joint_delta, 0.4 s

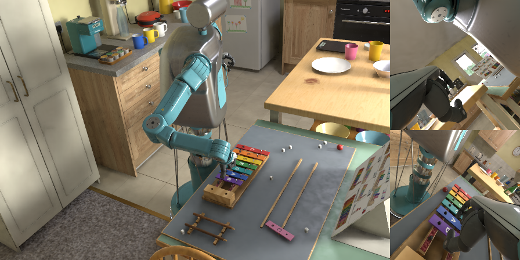R joints -45 50 49 105 102 -89 -85, 202 -479 84, -8 3 -100, 36 93 0, 20, tips 17 22 107, 17 71 107, 6 44 70. L joints -58 5 54 127 139 -76 -98, 159 321 182, 59 -49 -64, -49 41 -77, 19, tips 16 -23 106, 17 -71 108, 7 -44 74. Torso joints 327. Base. Camera 368 -1693 1098, -19 82 -54, 98 17 -9

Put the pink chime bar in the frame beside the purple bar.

R498501510504505492506501t500500499i500500500m500500504 L500500500501500500500501t500500500m500500500 B500499501
